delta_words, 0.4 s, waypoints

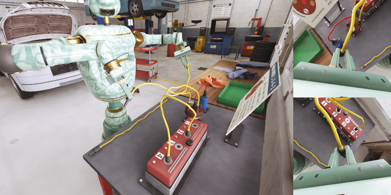R -80 263 524, 45 86 -22, 24 -36 -90, 20. L 280 260 969, 33 84 -43, -93 37 3, 15. Base. Camera 588, -1 46 89, 100 2 0

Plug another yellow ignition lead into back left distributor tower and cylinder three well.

R right 28 down 15 near 2 tipaway 5 cw 10 tipright 13 close 20 L left 2 down 15 near 38 tipnear 15 ccw 9 tipleft 3 close 15 B500500500
